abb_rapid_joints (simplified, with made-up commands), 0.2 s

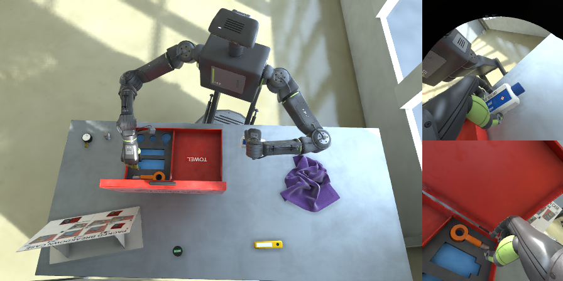R joints 54 49 -40 96 61 -71 15, 571 -261 966, 4 6 -100, 95 31 6, 16, tips 15 25 124, 15 68 125, 7 44 74, -10 40 66, -22 39 60. L joints 72 54 -70 118 122 -107 -97, 278 209 966, -3 -1 -100, 98 20 -4, 30, tips 15 -16 124, 15 -77 125, 6 -45 63, -10 -41 57, -21 -41 51. Torso joints 414. Base. Camera 877 191 2278, -38 -12 -92, -35 94 2
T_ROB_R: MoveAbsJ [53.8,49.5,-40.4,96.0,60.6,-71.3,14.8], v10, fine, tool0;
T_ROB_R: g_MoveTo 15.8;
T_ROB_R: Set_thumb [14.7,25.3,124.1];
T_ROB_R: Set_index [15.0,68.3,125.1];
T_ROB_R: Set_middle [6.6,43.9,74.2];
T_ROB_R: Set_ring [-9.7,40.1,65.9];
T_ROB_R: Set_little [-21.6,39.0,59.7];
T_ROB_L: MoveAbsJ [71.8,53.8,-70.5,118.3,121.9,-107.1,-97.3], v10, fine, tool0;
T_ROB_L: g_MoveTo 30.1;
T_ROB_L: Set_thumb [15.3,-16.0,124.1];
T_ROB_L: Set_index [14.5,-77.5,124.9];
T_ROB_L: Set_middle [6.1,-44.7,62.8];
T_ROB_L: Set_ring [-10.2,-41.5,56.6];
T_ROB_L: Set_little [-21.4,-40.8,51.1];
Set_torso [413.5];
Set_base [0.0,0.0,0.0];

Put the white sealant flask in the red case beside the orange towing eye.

T_ROB_R: Set_thumb [14.8,25.2,124.2];
T_ROB_R: Set_index [14.8,68.3,125.1];
T_ROB_R: Set_middle [5.8,43.9,73.6];
T_ROB_R: Set_little [-21.3,39.1,59.1];
T_ROB_L: MoveAbsJ [71.7,53.8,-70.5,118.3,121.9,-107.1,-97.2], v10, fine, tool0;
T_ROB_L: g_MoveTo 14.7;
T_ROB_L: Set_thumb [16.3,-33.8,121.0];
T_ROB_L: Set_index [16.4,-60.1,122.0];
T_ROB_L: Set_middle [6.1,-44.8,62.5];
T_ROB_L: Set_ring [-10.1,-43.4,55.7];
T_ROB_L: Set_little [-21.0,-40.9,51.0];
Set_base [0.0,0.1,0.0];
